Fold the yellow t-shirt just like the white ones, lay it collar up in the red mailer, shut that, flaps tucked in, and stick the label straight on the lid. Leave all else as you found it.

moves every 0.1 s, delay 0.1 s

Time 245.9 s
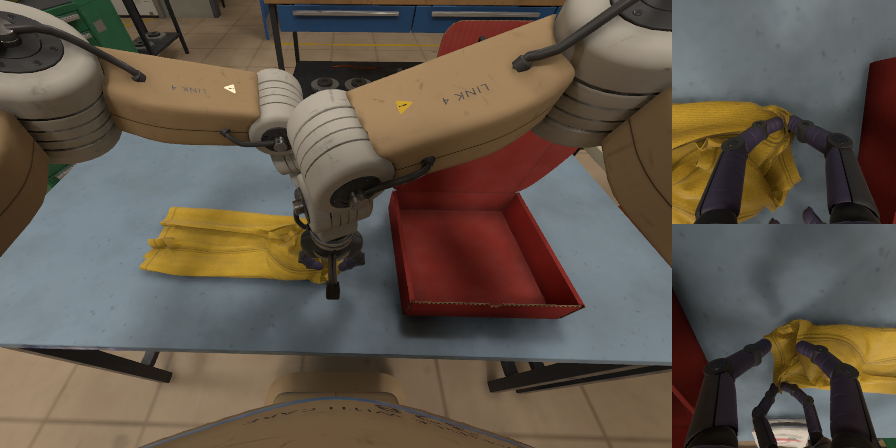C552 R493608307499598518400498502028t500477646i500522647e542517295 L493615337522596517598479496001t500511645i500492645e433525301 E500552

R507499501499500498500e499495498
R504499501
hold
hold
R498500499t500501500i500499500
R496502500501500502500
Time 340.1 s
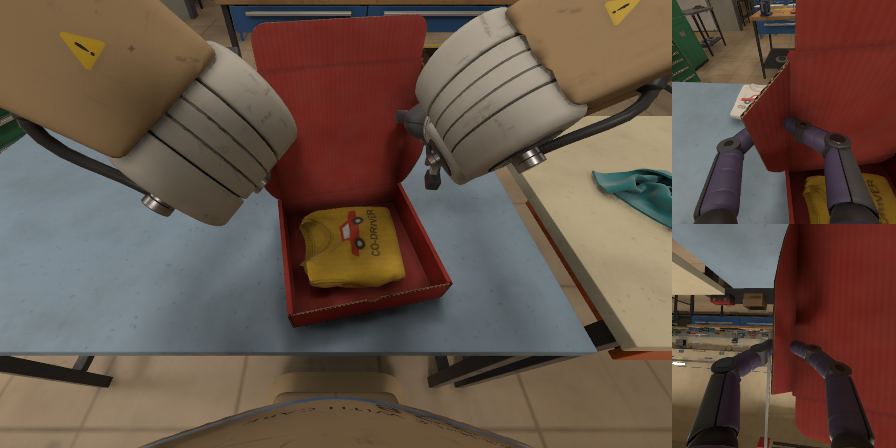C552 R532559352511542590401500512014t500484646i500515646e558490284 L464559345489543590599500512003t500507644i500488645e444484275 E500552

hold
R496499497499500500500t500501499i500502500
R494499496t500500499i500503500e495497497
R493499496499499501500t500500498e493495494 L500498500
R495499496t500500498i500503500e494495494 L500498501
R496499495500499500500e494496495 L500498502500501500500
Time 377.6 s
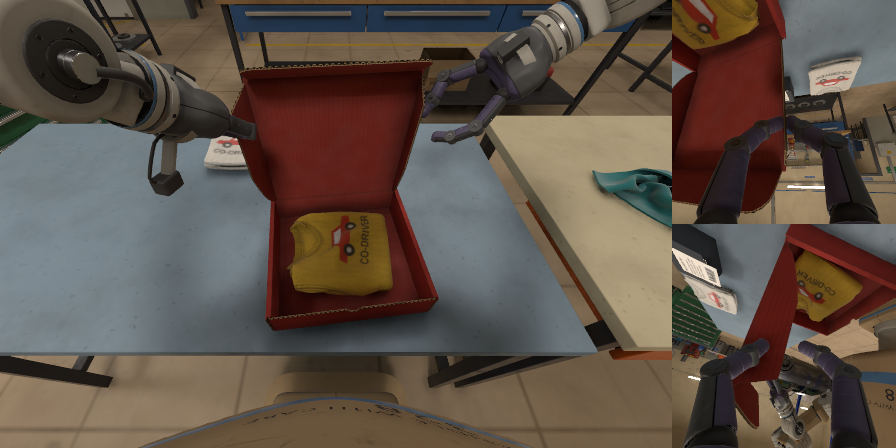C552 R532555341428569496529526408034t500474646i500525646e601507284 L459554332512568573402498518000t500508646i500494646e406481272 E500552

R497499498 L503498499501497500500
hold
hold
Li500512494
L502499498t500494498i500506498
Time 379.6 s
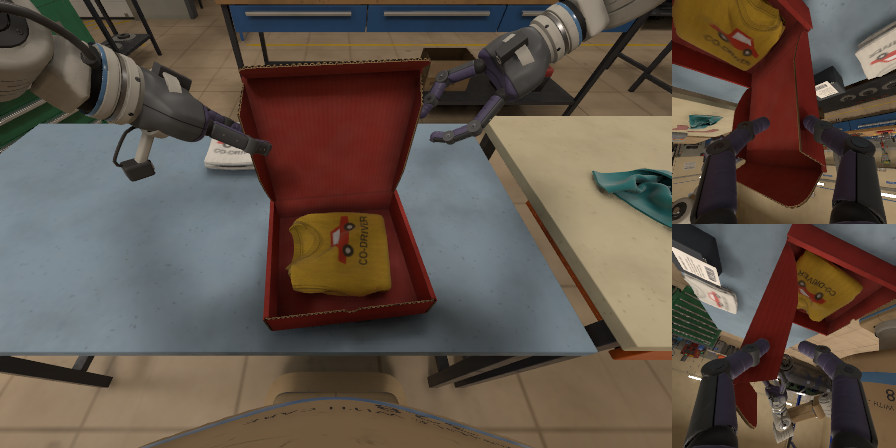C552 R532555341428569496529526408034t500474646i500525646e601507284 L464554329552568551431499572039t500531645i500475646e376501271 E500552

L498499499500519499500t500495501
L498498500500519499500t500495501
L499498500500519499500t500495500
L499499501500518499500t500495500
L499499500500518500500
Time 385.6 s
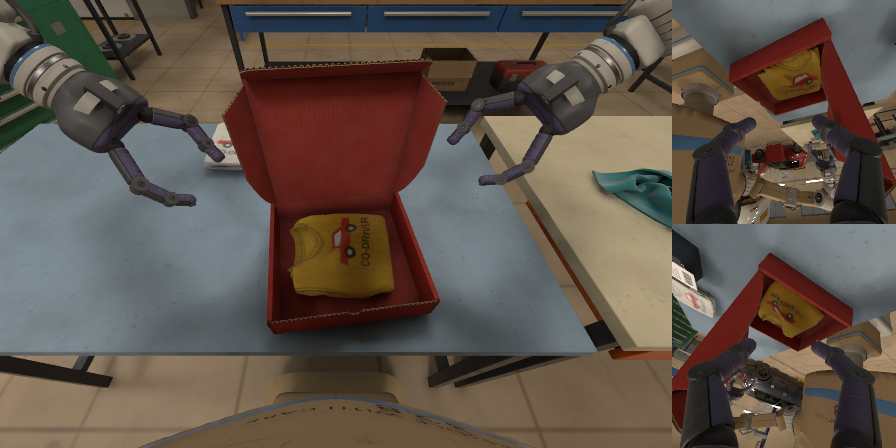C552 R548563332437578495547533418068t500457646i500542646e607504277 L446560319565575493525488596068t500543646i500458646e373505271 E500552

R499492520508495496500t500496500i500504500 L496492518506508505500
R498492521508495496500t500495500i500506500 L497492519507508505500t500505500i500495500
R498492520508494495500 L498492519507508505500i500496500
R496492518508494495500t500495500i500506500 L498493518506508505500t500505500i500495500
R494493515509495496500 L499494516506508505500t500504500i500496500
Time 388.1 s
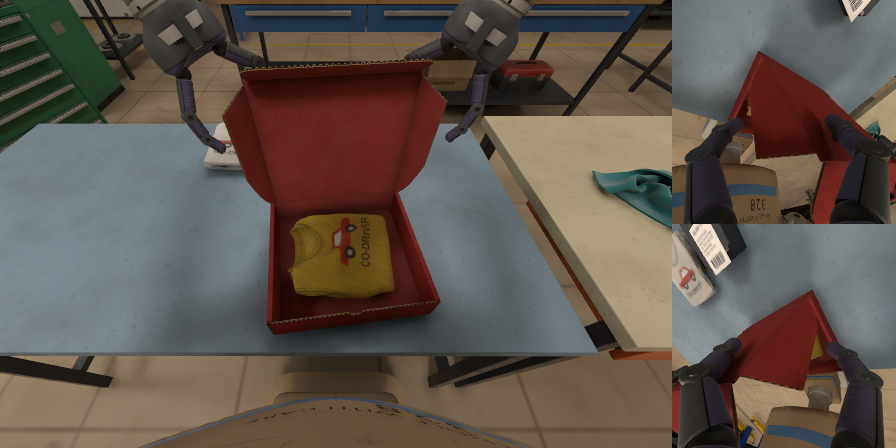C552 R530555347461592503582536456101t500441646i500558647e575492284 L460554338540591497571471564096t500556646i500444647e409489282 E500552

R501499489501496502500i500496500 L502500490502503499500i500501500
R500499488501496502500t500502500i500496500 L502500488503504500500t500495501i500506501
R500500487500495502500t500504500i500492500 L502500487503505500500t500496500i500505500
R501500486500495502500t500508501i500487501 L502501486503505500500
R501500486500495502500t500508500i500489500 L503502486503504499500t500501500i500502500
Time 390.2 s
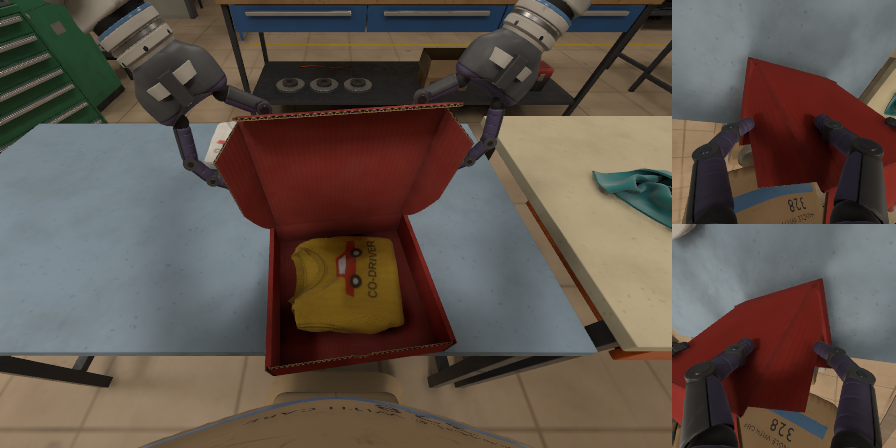C552 R531559329456589488588540475071t500456646i500543647e587491280 L464559321542591499582462543072t500545646i500456647e395489276 E500552

R498496499498502498500t500496500i500504500 L502497500498498502500t500504500i500496500
R497495498499502497500 L503496500498499503500
R496494498499501495500t500494500i500506500 L504494499498499504500t500506500i500494500
R495493497499500493500 L505493498498500506500t500505500
R494493497500499492500t500495500i500506500 L506493498498500507500t500505500i500494500
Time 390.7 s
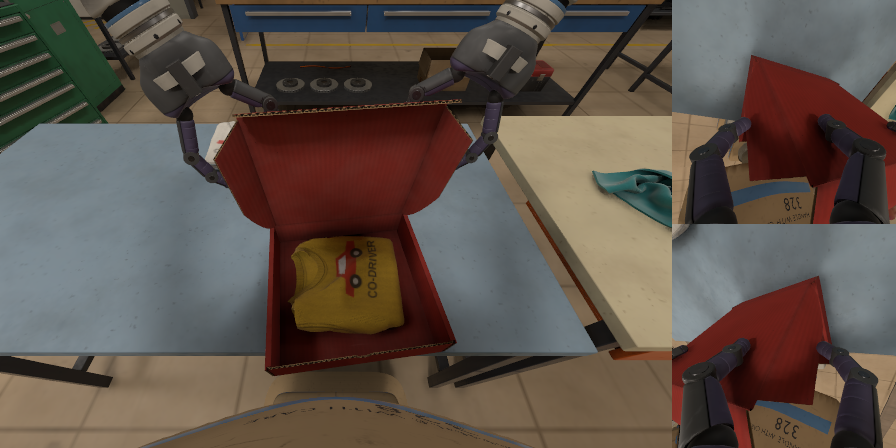C552 R529557328463592486591532473082t500450646i500549647e580488280 L466557321536593496584470545083t500551646i500451647e402486277 E500552

R494494496500498492500t500496500i500505500 L506493498499501507500t500506500i500495500
R495494496500498493500t500496500i500505500 L506494498499501506500i500495500
R495494496501499494500t500496500i500504500 L505494498499501505500t500506500i500495500
R496494496501499495500t500495500i500504500 L505495497500501505500i500496500
R497495497501498495500t500495500 L504495497501501504500t500502500
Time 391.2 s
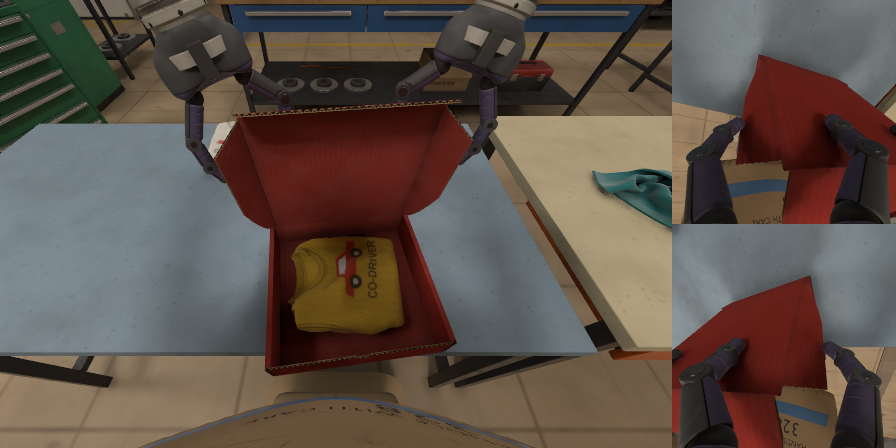C552 R527554327475596486595521475095t500444646i500555647e570484278 L468554320525596494587480544098t500559646i500444647e413482276 E500552

R497497497t500498500i500501500 L503496497500501503500t500499500i500500499
R497498497500500499500t500501500 L502498498499500501500t500498500
R499499497499502500500t500504500 L502499498499498499500t500497500i500500499
R499499498499502501500t500507500i500495500 L502499498499497498500i500501500
R499499498499502501500t500510501i500489501 L501499497498497498500t500499500i500502501
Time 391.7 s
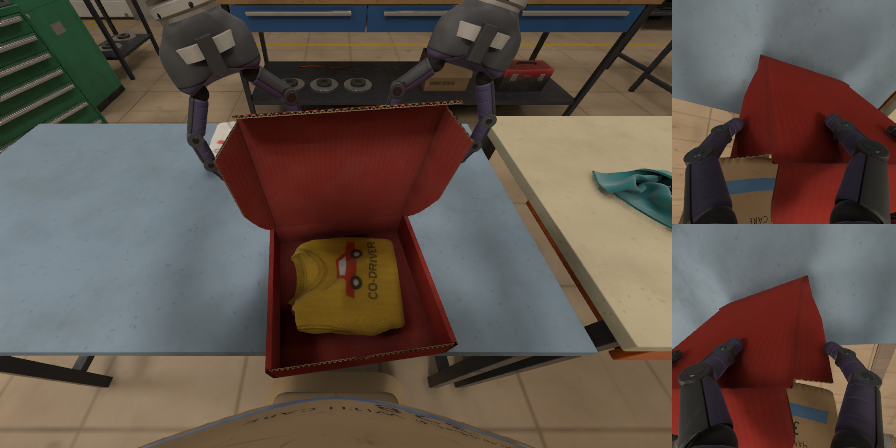C552 R526554326477596486595519474095t500445646i500556647e568484278 L470553320525597493587481546097t500557646i500443646e415482276 E500552

R499499497498503501500t500512500i500484500 L502500497498497498500t500496500i500510501
R499499497498503501500t500510500i500485500 L502500498499496498500t500493500i500514501
R499499498499502501500t500508499i500487499 L501499498499496498500t500490501i500518501
R498499498499502502500i500492500 L502498498499497498500t500495501i500510501
R498499497499502502500t500499500i500498500 L502499498499497498500t500504500i500494500
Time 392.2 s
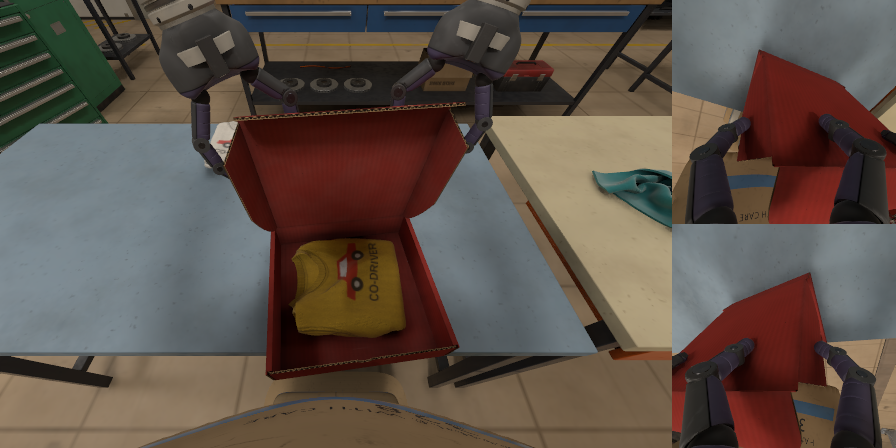C552 R525554326474595484593520469069t500458646i500543647e569485279 L471554319529595492583480552077t500548647i500454648e413484277 E500552

R499499497499502501500t500493500i500505500 L502499498499497498500t500506499i500491499
Rt500489500i500509500 Li500491498
Rt500491500i500510500 Li500495498
Ri500508499 Li500497499
Ri500505499 Li500499500
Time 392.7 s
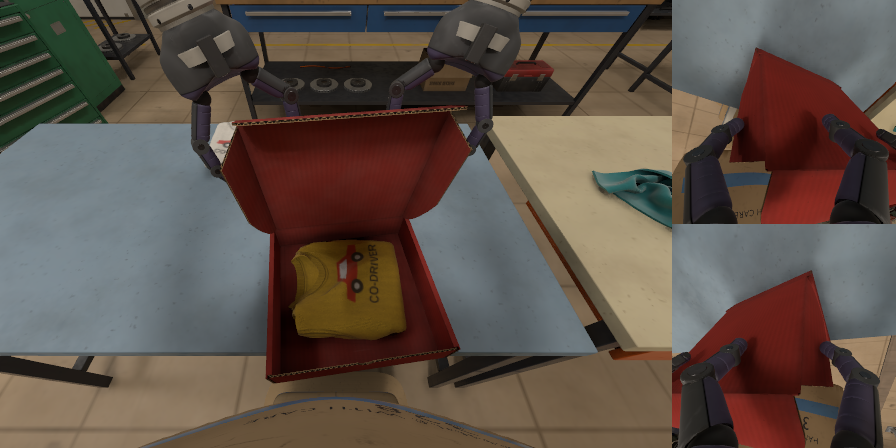C552 R525554326473595484592521468090t500447646i500553647e570485279 L471554319530595491581479554093t500553646i500443646e411484277 E500552

Li500501500
Ri500501500 Li500502501
Ri500498500 Li500503501
Rt500501500i500497500 Lt500499500i500502501
R500499499500501500500t500504500i500494501 L501499499t500498500i500507501
R500499499499501501500t500508500i500489501 L501499499500499500500t500494500i500513501
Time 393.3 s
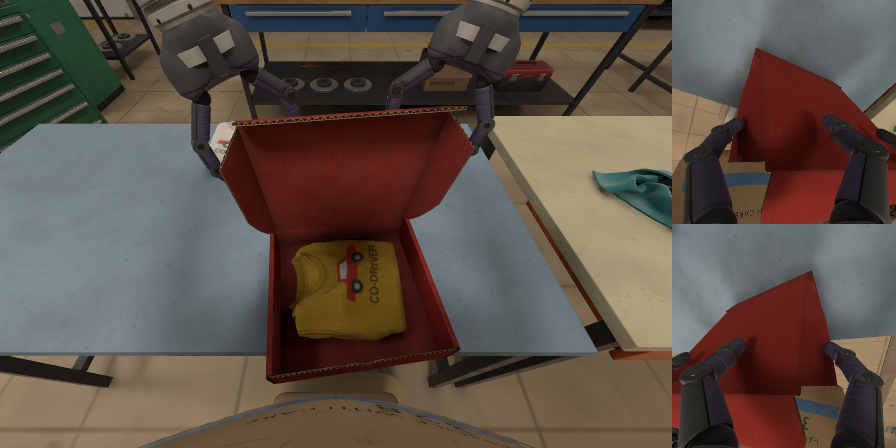C552 R525554326473595484592521467088t500449646i500554646e570485279 L471554319530595491581479554091t500552646i500445646e411484278 E500552

R499499498499501501500t500511500i500484501 L502499499500498499500t500491501i500518501
R498499498500502501500t500509500i500485500 Lt500492500i500517500
R498499498500502501500t500504500i500490500 L502499499500498499500t500496500i500512500
R498499498499502501500t500493500i500501500 L502499499500498498500t500497500i500511500
R498499498499502502500t500493500i500504500 L502499499500498498500t500499500i500508500
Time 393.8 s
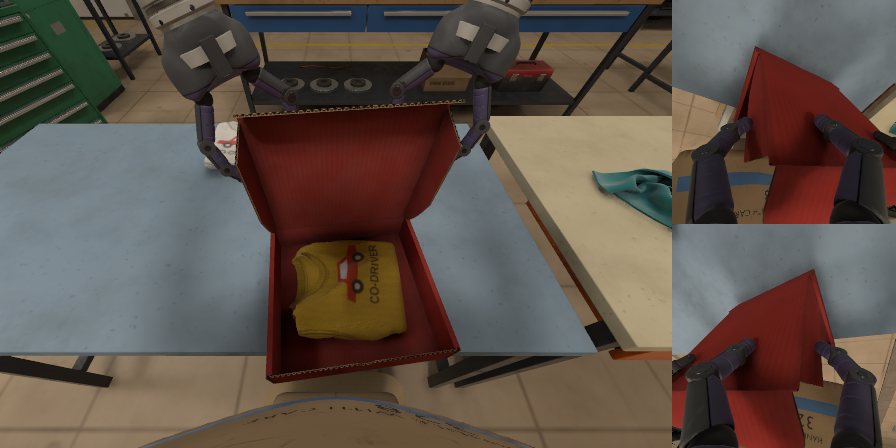C552 R524554326471594483591522464072t500456646i500545647e571486280 L472554319532594492579478557072t500544646i500456647e410485278 E500552

R498499498499502502500i500503499 L502499499500498498500t500494499i500511499
R498499498t500500499 L503499499500498498500t500496499i500508499
R498499498499502501500t500502500i500501500 Lt500500499i500503500
Rt500504500i500494501 L502499499500498499500t500505501i500497500
R499500498500502501500t500507500i500487501 L502498499500498499500t500506501i500496500
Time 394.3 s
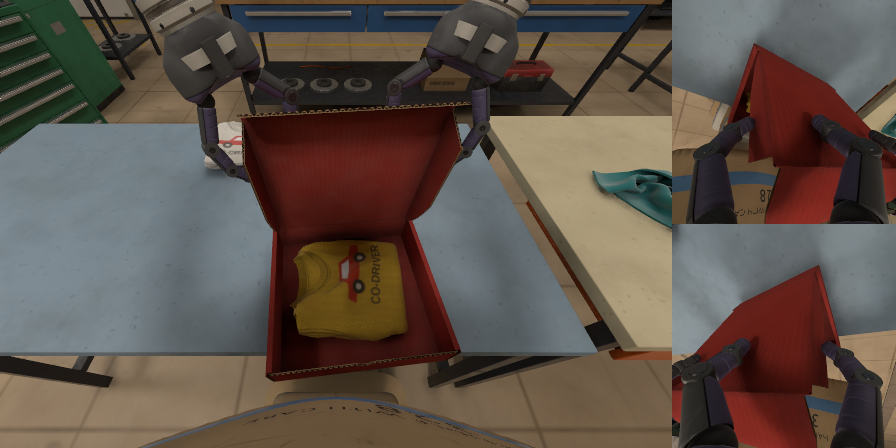C552 R523553325468593483589523461083t500453646i500553646e572487280 L473554319535594493577476560069t500543646i500457647e409486278 E500552

Rt500511500i500480500 L501499499500499499500i500497499
Rt500510499i500480499 L501499499i500499500
R499499499t500495500i500499500 Li500501500
R499498499500500501500t500491500i500504500 Li500503500
Rt500490500i500506500 Li500504500
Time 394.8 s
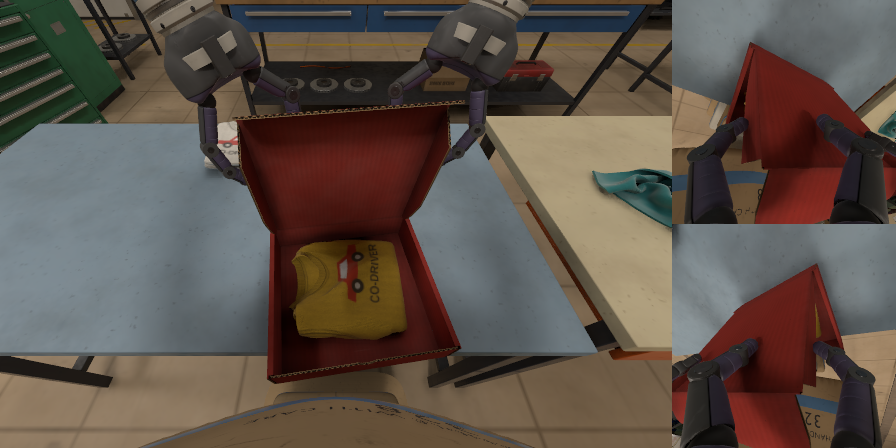C552 R523554326467593483589524460073t500456646i500546647e573487280 L473554319535593493576476560080t500547647i500450646e408486279 E500552

R500499498t500496500 Li500505500
Rt500499500 Li500506500
Rt500501500i500498500
Ri500497500 Li500507501
Ri500496500 L501499499
L502499499i500507501
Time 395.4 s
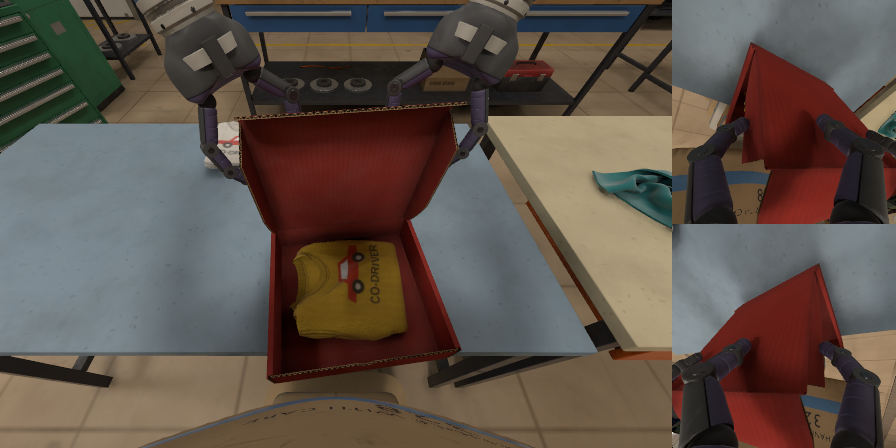C552 R523554326467593483589524460080t500453646i500549646e573487280 L473554319535593493576476560078t500547647i500452646e408486279 E500552

Ri500495500 L503499499i500507501
R500499497 L503499498i500508500
R500500495500500501500i500494500 L503499496501500499500
R500500494501500502500 L503500494
R501500492502500502500i500494500 L503500492502501499500i500507500
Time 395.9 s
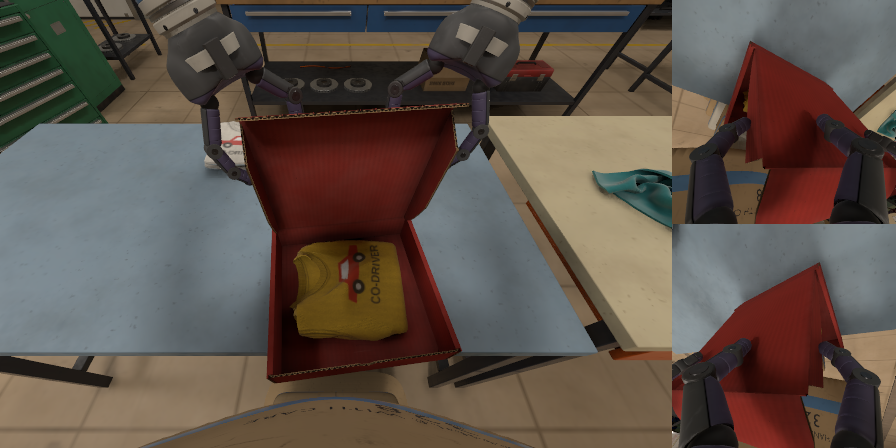C552 R523554324466593483588525461078t500453646i500548646e576487280 L474554318536593493576475560076t500547647i500454646e408486279 E500552

R501500491502499502500i500493501 L503500491503501498500
R501501490502499502500 L503501490503501498500
R501502490502499502500 L503502490502501498500
R501502490502499503500i500494501 L503502489502501498500
R501502490502499503500 L502502489503501498500
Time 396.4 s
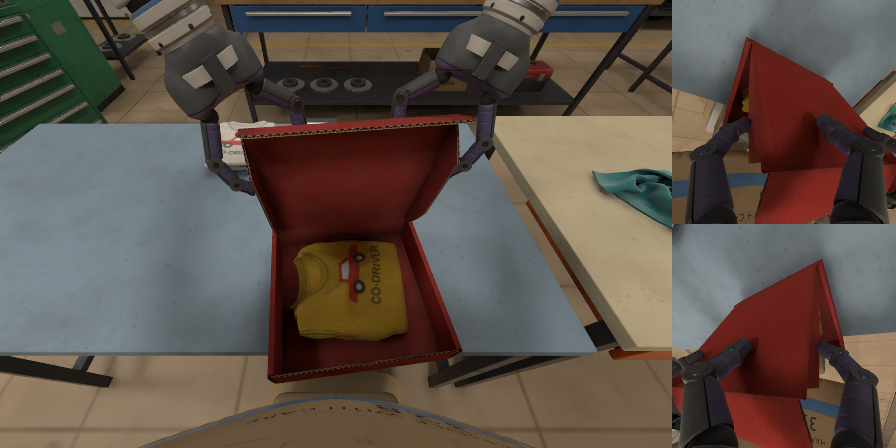C552 R524555320463592486588530463076t500453646i500546647e583487278 L475555314538592497576470557076t500547647i500454646e403487278 E500552

R501502489502499503500 L502502490503501498500
R501502490502499503500i500495500 L502502491502501498500
R501502491502499502500 L502503491502501498500
R500502493502499502500 L502502492502501499500
R500501494 L501502494i500505501
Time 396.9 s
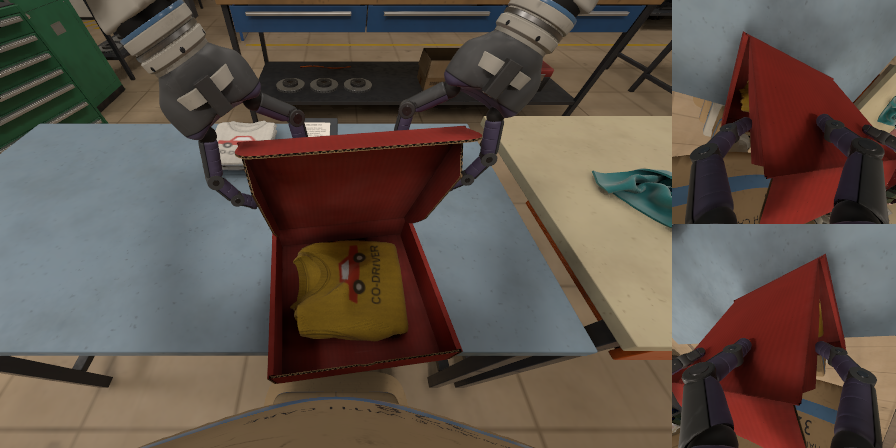C552 R524557316460591489588535467075t500453646i500545647e590489276 L476557310540591500577466554075t500547647i500455646e399488277 E500552

R500501495i500497500 L501501495501500499500
hold
Lt500499499
Li500504500
Ri500498500
hold
R500499498 L501500498
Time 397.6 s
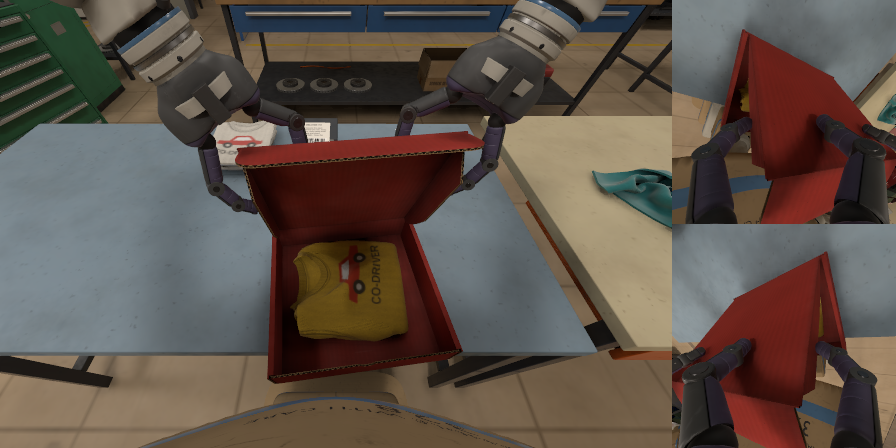C552 R524557315460591489588535467075t500453646i500545647e591489276 L476557309541591500577465554075t500546646i500455647e398488277 E500552

R500500496501499501500i500498500 L501501496501501499500i500503500
R500501493502499502500 L501501494
R501502492502499502500i500498500 L502502492502501499500
R501502491502499502500 L502503491502502498500t500500501
R501503491502499502500 L501503490502502498500i500503500
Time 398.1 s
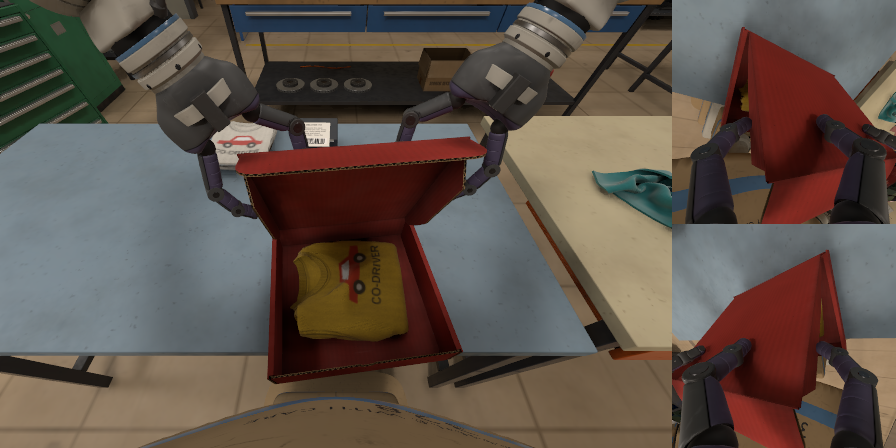C552 R525558313458590490587537469076t500453646i500546647e595490275 L476558307542591501577463552075t500546646i500454647e396489276 E500552

R501504490502498502500 L501504490503501498500
R501504490502498502500 L502504489503502498500
R501505489502498502500 L502505489503502499500
R501505489502498503500 L502506489503502498500
R501505489502498503500 L501506489503502498500
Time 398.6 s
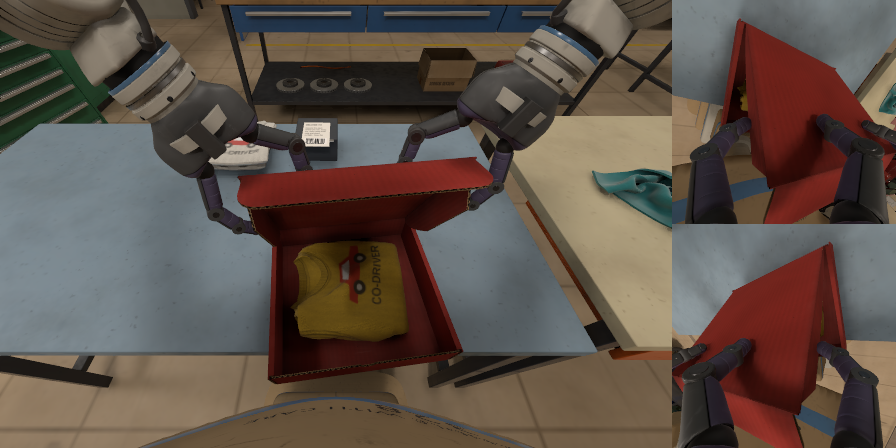C552 R525561308455589492587542473077t500453646i500546646e601493273 L477561302545589505578459547076t500547647i500454647e393490276 E500552

R501506490502498502500 L501506489502503498500t500499499i500504500
R501506490503498502500 L501506490502503499500
R501506491503498502500 L501506491503502499500
R501506491502498502500t500501500 L502506491503502498500
R500506492502498502500 L501506492503502498500
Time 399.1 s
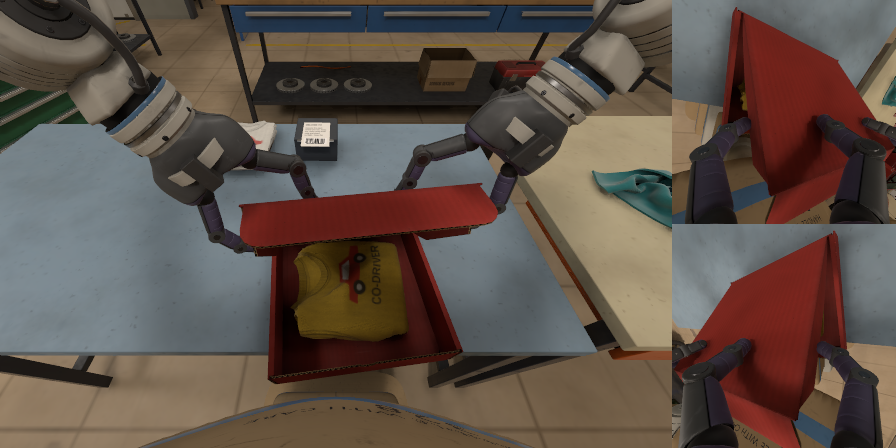C552 R526565303452588495586546479077t500453646i500546646e606496271 L477564297547588507579454542076t500547646i500454646e390492276 E500552

R500505493502498502500 L501506493502502499500
R500505494501498502500 L501505494502502499500i500505500
R500504495501498501500i500496500 L501504495
R500503496t500501501 L501504496501501499500
R500502497501499501500 Lt500499501
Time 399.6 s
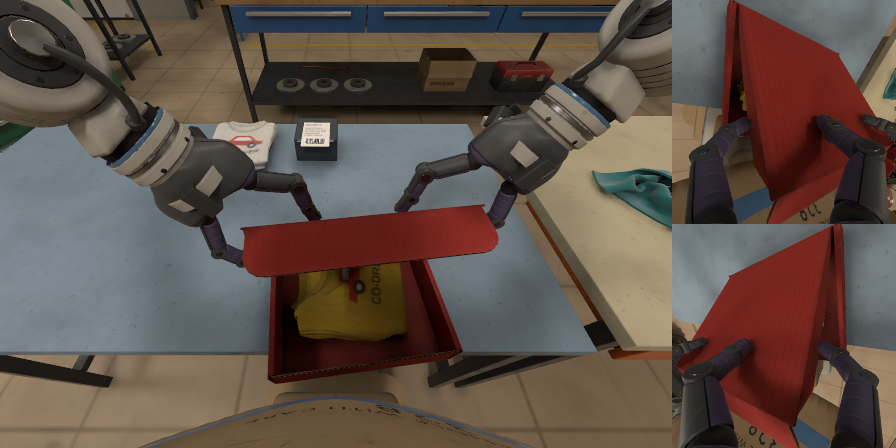C552 R526567300450586495586549483077t500453646i500547646e609498271 L478567294549587508579452538076t500547646i500454646e390493276 E500552

L500501499501501500500
hold
Rt500501500
Lt500499500i500505501
R499500498i500496501 L501500498
R500501497 L501501497
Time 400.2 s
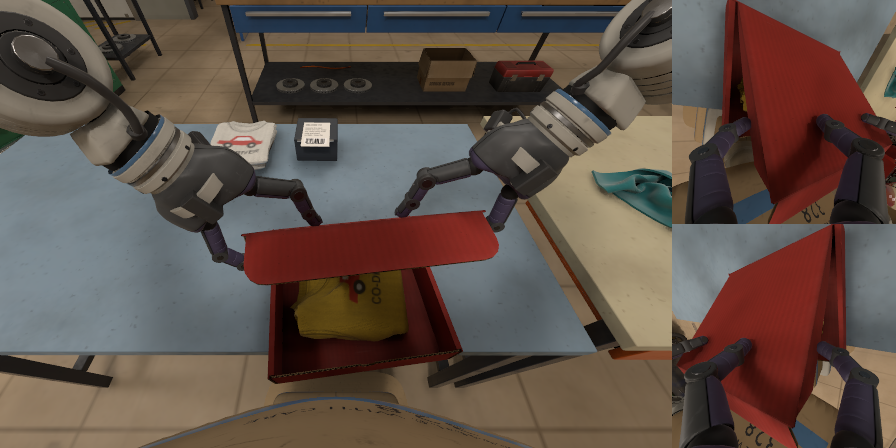C552 R526568300449586495585549484077t500454647i500547646e609498270 L478568294549587508579451537076t500547646i500454647e390493276 E500552

R500502496501499501500t500501499 L501502497501501499500
R500502496i500496500 L501502496
R500502496501499501500t500504500i500492500 L501503496501501499500
R499503496501499501500t500505500i500491499 L501503497502502499500
R499504497502499501500t500505500i500490499 L500503498i500506500
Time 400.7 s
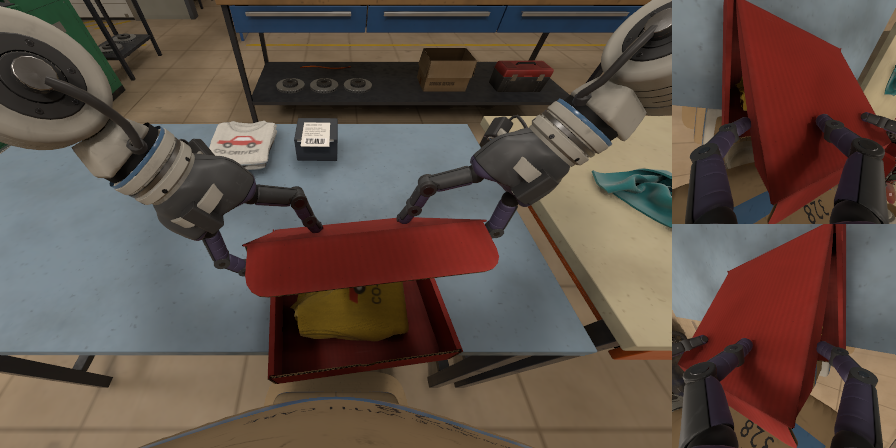C552 R527570299448586496585551486073t500456646i500545647e611500270 L478570292551586509579450534076t500546646i500454647e389494277 E500552

R500504497 L500504499502502500500
R500504497501499501500t500502500i500494500 L500505499502502499500
R499505498502498501500t500501500i500497500 L500505499502502499500e500502502
R499506499 L500505500502502499500
R499506498502499501500t500499500i500498500 L499506501502503500500
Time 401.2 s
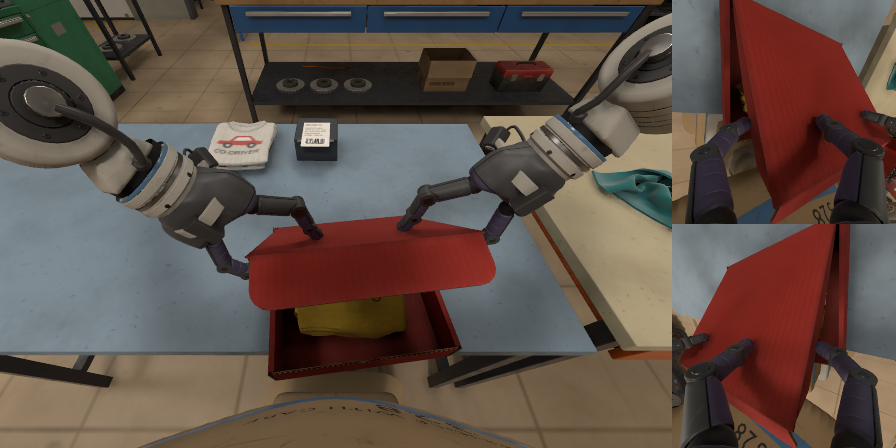C552 R527573298447585497584553489072t500456646i500544646e612501270 L478573292552585510580448529075t500546646i500454647e389495278 E500552

R499506499502499501500 L499506501502503499500t500499499
R499506499502498501500i500499500 L499506501502503499500
R498507500 L499506502502503499500
R498507500502499501500 L499507503502504499500
R498507500502499501500 L499507503502504500500t500501501
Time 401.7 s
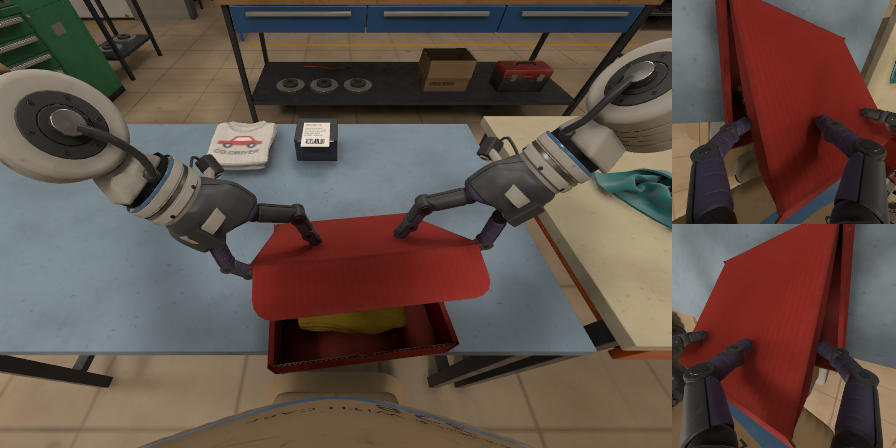C552 R526577298446584499584554492075t500455646i500546646e613504272 L477577294553584509581446523074t500546645i500455647e388498280 E500552

R498507500502499501500i500498501 L499507503502503500500
R498507502502499501500 L499507504502503499500i500504500
R498507502502499501500 L499507504502504499500
R498507502502499500500 L498506504502503500500
R498507502502499500500 L498507505502503500500
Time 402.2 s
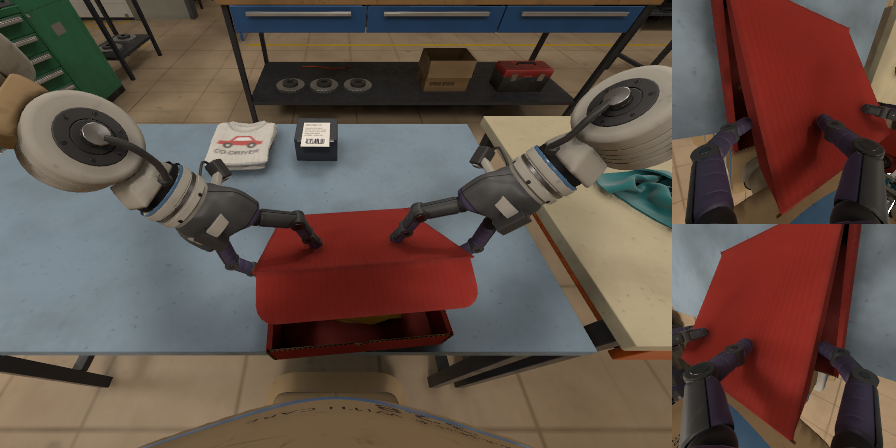C552 R526581300445583500583555496076t500455646i500547647e612506273 L476581296554584508582446516075t500547646i500455647e387502282 E500552

R497506503502499501500 L499506505502503499500i500503500
R497506503502499501500 L499506505502503499500
R498506503502499501500 L499506505502503499500
R498505503i500496500 L498505505502503500500
R498505503501499500500i500495500 L498505505502503500500
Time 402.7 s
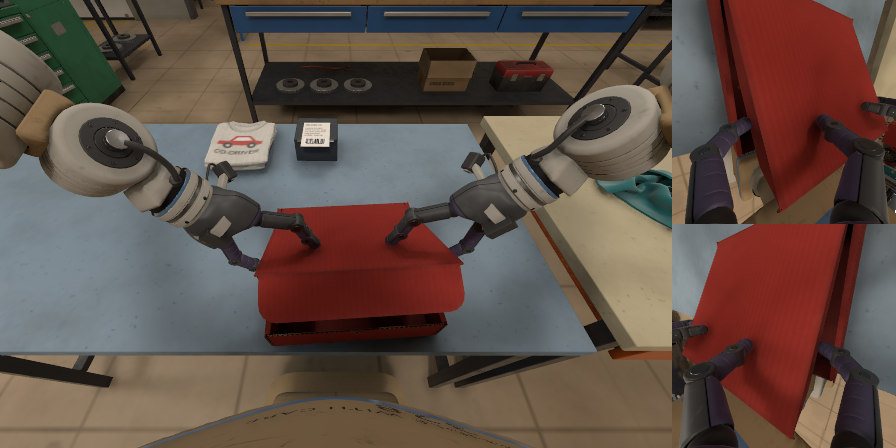C552 R525585302444583501583556499076t500455646i500548647e612508276 L475585300555583508583445509076t500547646i500454646e386506284 E500552

R498505503502499500500 L499505505501503500500
R497504503 L499504505501502499500
R498503503i500496500 L499503505501502499500
R498502502501500500500 L499502504501502500500
R498502502 L499502504501502500500
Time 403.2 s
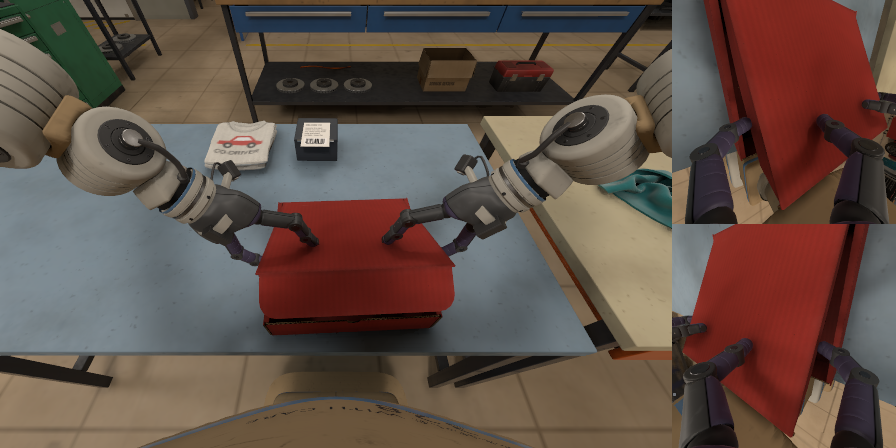C552 R524587304444583503583556500076t500455646i500547646e611509278 L475587302555583507583445505076t500547646i500454646e386508285 E500552

R498502502501500501500 L500502503
R498502502 L500502503501501500500
R498501502501500500500 L500501502
R498501501 L500501501501501499500e501499500
Ri500497500e497498502 Le501500500
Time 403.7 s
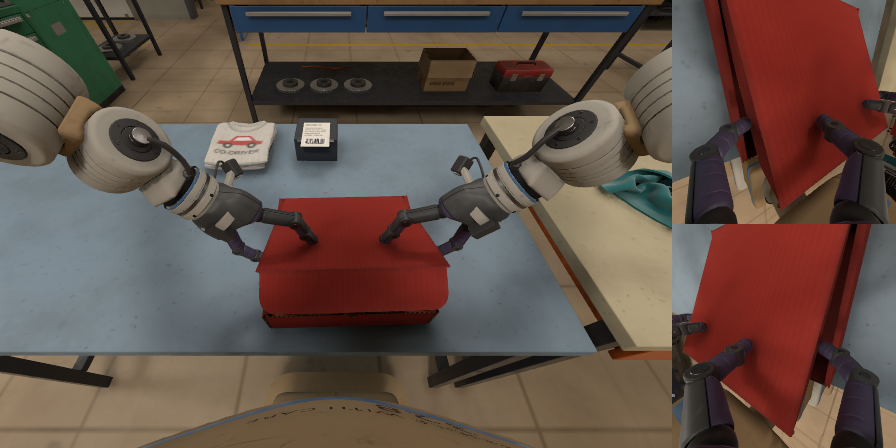C552 R524589305444583504583556501076t500455646i500547646e610510279 L474589304555583507583444502076t500547646i500454646e386509285 E500552

L500499500
hold
hold
R500499499
R501499499 L499499499
R502499499 L498499498
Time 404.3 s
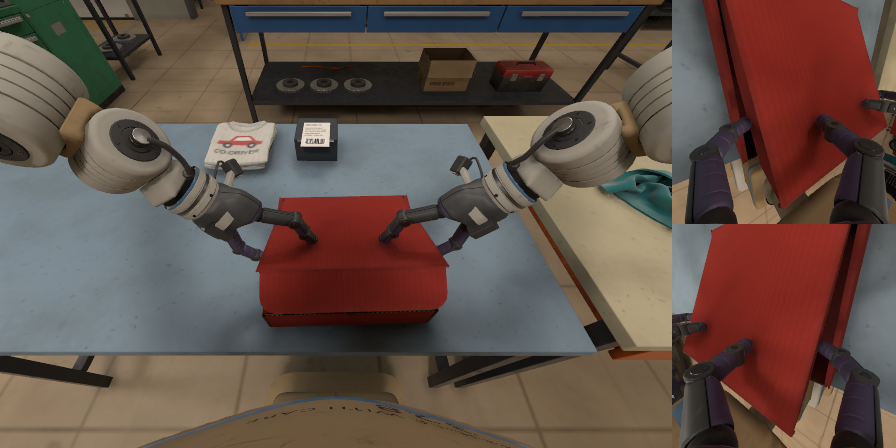C552 R524589305444583504583556501076t500455646i500548646e610510278 L474589305555583507583444502076t500547646i500454646e385509285 E500552

R504499499 L496499498i500503501
R505498499 L495498498
R506497499 L494497498
R507495499 L493497500
R506489498498503500500 L493496505500500502500i500499500
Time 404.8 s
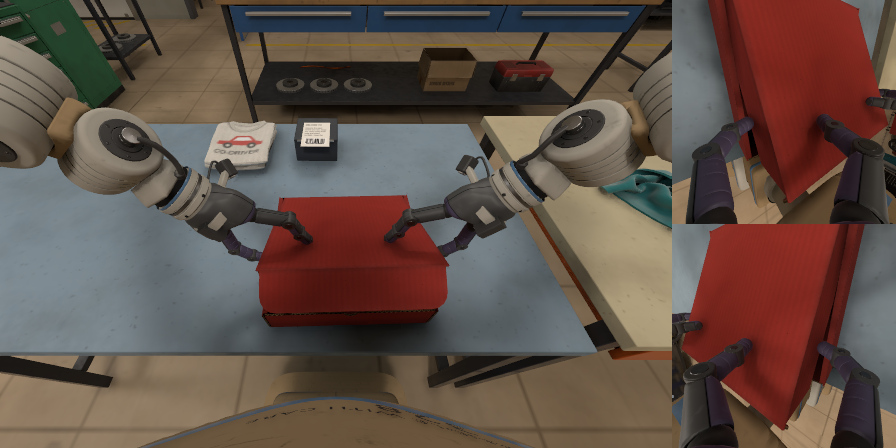C552 R526588305444583504583556501075t500455646i500546646e612510276 L471588304556583507583444502073t500547646i500457647e382509283 E500552

R505482497496506499500t500499500i500499500 L495495509501500504500i500497500
R505478496495508499500i500501500 L497494512502500505500
R504478496495509499500 L497495512502499505500
R503485497t500499500 L498496507i500499499
Rt500499500i500501500 Li500499499
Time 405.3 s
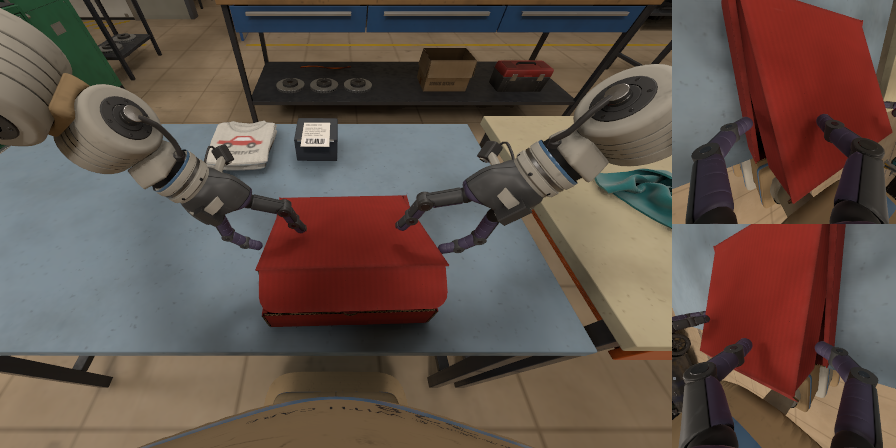C552 R529579304445583505582555487075t500454646i500545646e614506271 L469586310550586509587450501076t500547646i500454647e386506284 E500552

R499499498499500500500 L500499500
hold
R500499499
R500498499500501500500t500499500i500501500 L500499500500500501500t500501500i500499500
R500492497497505499500 L499498506501500503500
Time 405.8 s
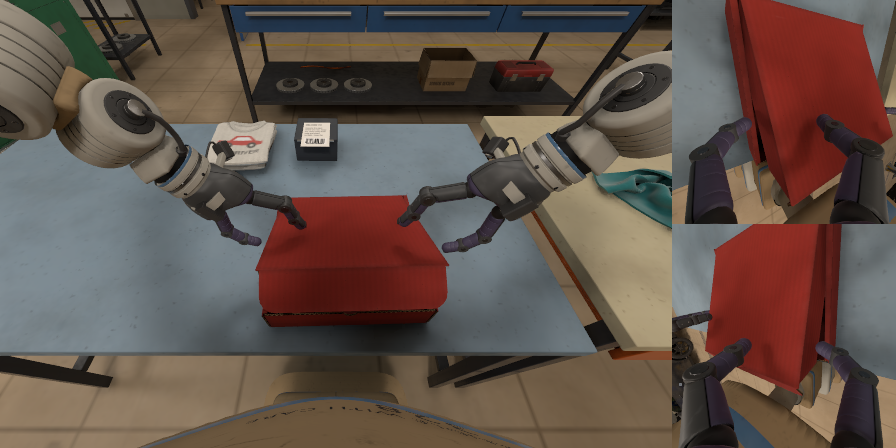C552 R529579304445584504582555486076t500453646i500546646e614506271 L469586311549586509587450501076t500547646i500453646e386506284 E500552

R501487495495509499500t500499500 L499496513502500505500t500502499i500499500
R499486494493511499500i500501500e497490495 L501497517502499506500i500499500
R497488494492512499500t500499500i500502500 L503498518502499507500t500502500i500498500
R496489493492513498500 L505499519502499507500
R494490492491514498500t500499500 L507500520503499506500i500498500
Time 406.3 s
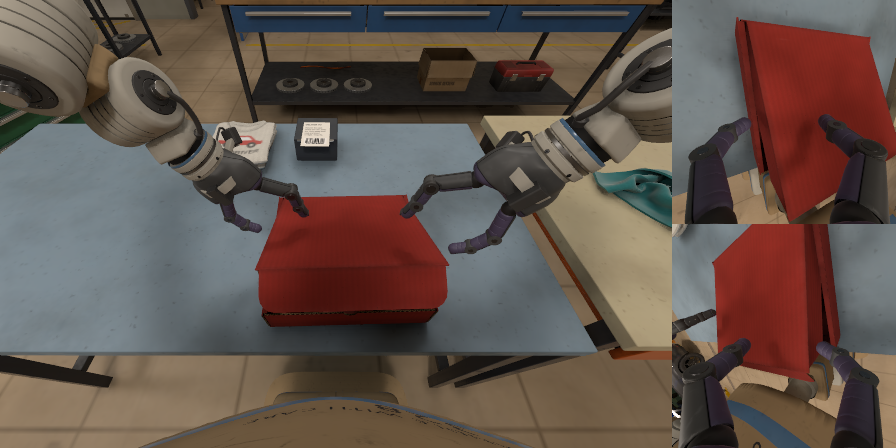C552 R529573302448585505579550465079t500452646i500547646e613501269 L470586319540591512591459501080t500549646i500452646e396502287 E500552

R492491491491515499500t500499500 L509502520503499506500
R491491491491515499500t500499500i500501500 L510503521503499507500t500501500i500498500
R490492491490515498500 L512504522503499507500e536497509
R489494491490515498500t500499500i500501500 L512504522503499507500t500502500
R488495492491515499500 L511504521503499507500t500501500i500499500
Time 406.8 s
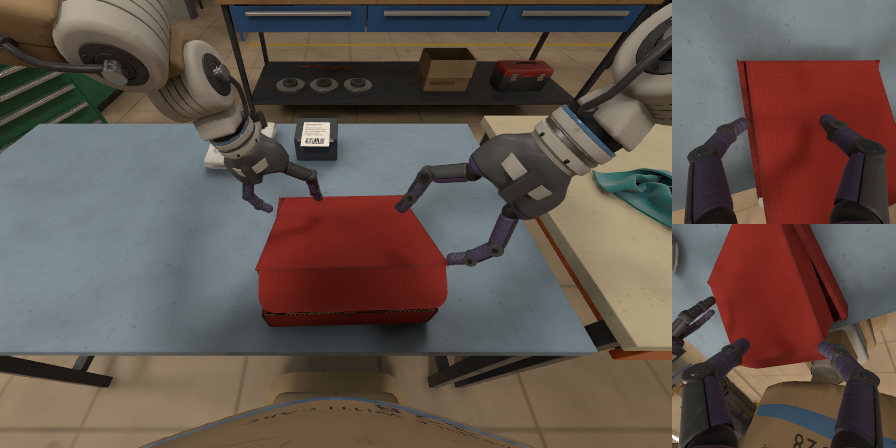C552 R525569298452587504566539436081t500451646i500548646e608497270 L475588331528595516596471501084t500551646i500450646e413501292 E500552

R487496492490516499500t500499500i500501500 L510505521502499506500t500501500i500498500
R487497492490516499500t500499500 L510506522502499505500t500501500
R486499493490515498500t500499500i500502500e485492507 L510507523502500504500t500502500
R485500494491515498500t500499500 L509509522502500503500i500499500
R483501494491515499500t500499500 L508510522502499503500i500498500
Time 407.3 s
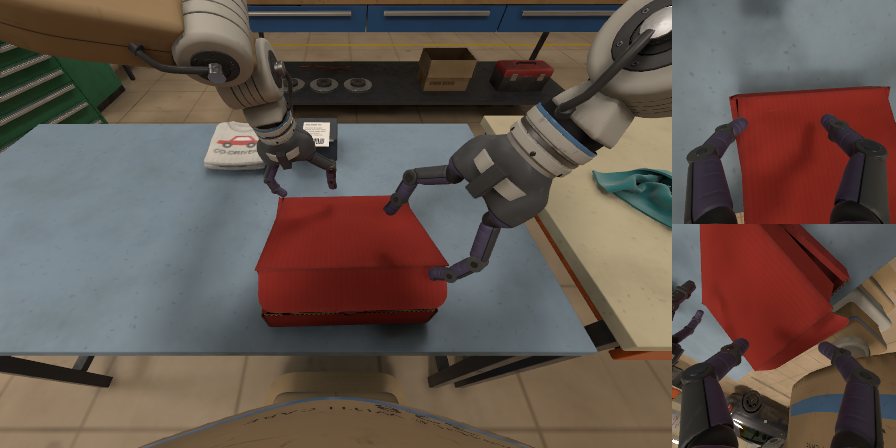C552 R518568294455589501545524414083t500450646i500550646e600493273 L481592344519597518598481501087t500553646i500448646e429506295 E500552

R482502494491514499500 L507511519502499503500t500501500
R481503495491514499500t500499500i500501500 L507512515502500503500t500501500
R481503496492513499500 L505512510502500502500t500501500e516521505
R481504497492512499500t500499500i500501500 L504512506502500501500t500501500i500499500e511520505
R481505498493512499500 L502514504t500501500e509517504
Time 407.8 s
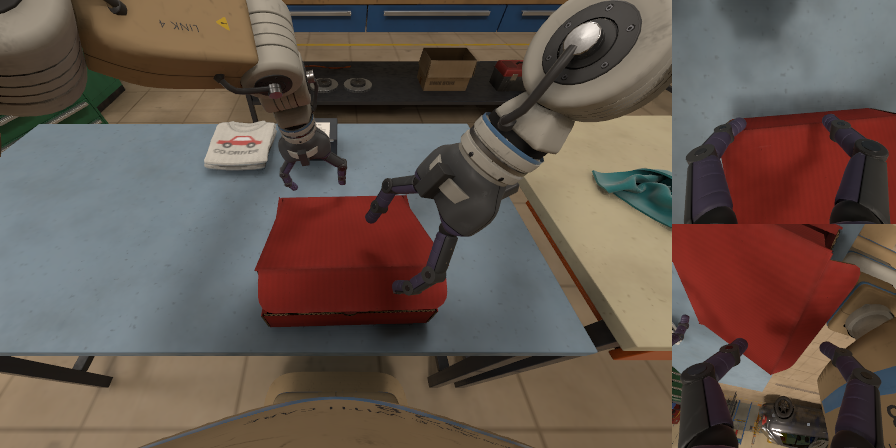C552 R507571292457590498518506402086t500449646i500551646e590492279 L485600353513597520599486501090t500554646i500447647e440515297 E500552

R481506499494511499500t500499500i500501500 L502515502t500502500i500498500e507515503
R482509500495508499500t500499500 L502516500e506516503
R483513500497505500500t500499500i500502500 L501515500t500502500i500498500e503518504
R484516501498504500500t500499500 L500514500
R486518500499503500500i500501500 L499513499
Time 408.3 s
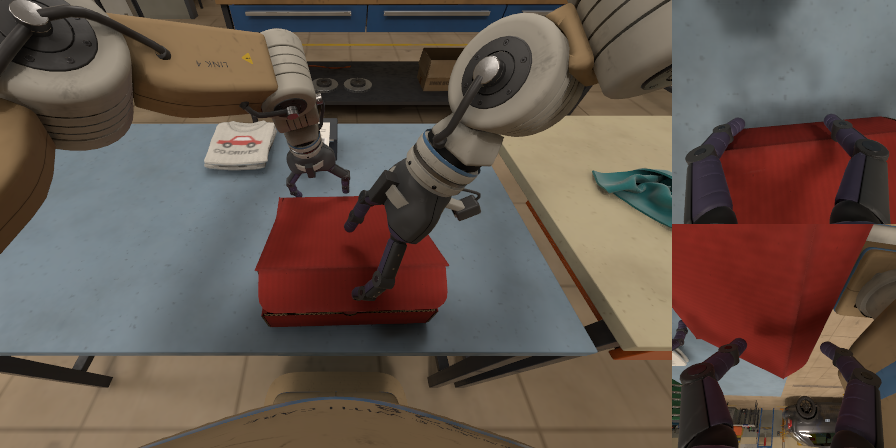C552 R498578293458591496504497400088t500447646i500552646e580495286 L486609354513597521599486501095t500556646i500445647e442523299 E500552

R491511500 L499507499
R497503499
R500499498500500500500
hold
hold
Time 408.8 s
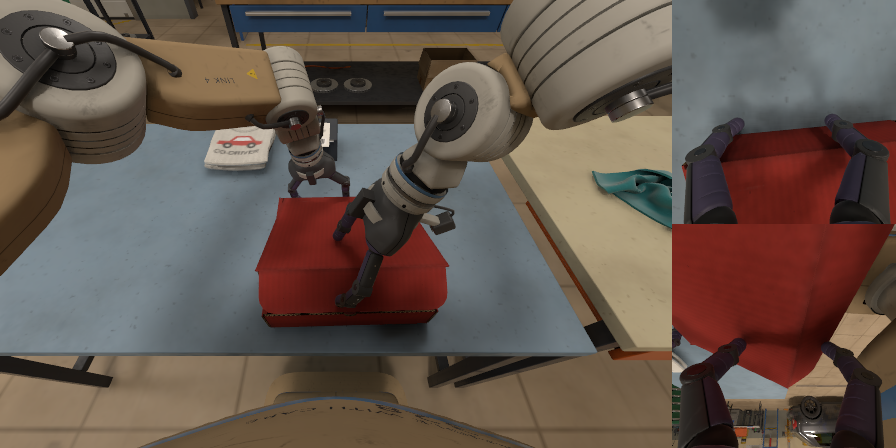C552 R496581293458591496503497400089t500447646i500553646e577496288 L486611354513597521599486501095t500557646i500445647e442524299 E500552

hold
hold
L499499498
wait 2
R499499500 L499498497
L499498496
R500500500499500500500 L499498495
R500500500 L499499495
